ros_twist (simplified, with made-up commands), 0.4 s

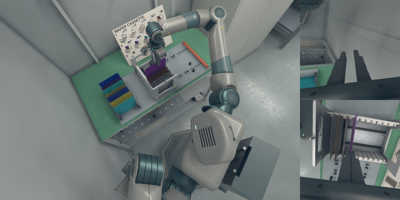R 505 -321 1106, 0 0 -100, 91 -42 0, 0. L 248 286 1304, 24 37 -90, 6 92 39, 20. Base. Camera 147 148 1948, 29 -25 -92, -83 -54 -12

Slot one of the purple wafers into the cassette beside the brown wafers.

right_twist: {linear: {x: 0.001, y: -0.001, z: -0.144}, angular: {x: 0.00, y: 0.00, z: 0.00}}
right_gripper: {position: 0.000}
left_twist: {linear: {x: 0.000, y: 0.001, z: 0.000}, angular: {x: 0.00, y: 0.00, z: 0.00}}
left_gripper: {position: 0.020}
cmd_vel: {linear: {x: 0.000, y: 0.000}, angular: {z: 0.000}}
